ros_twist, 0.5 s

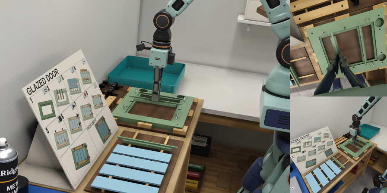R 469 -6 929, 0 1 -100, 0 -100 -1, 5. Base. Camera 198 1592 1534, 18 -92 -35, -97 -22 9

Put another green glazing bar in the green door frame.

twist: {linear: {x: 0.014, y: -0.096, z: -0.051}, angular: {x: 0.00, y: 0.00, z: 0.00}}
gripper: {position: 0.000}
cmd_vel: {linear: {x: 0.000, y: 0.000}, angular: {z: 0.000}}
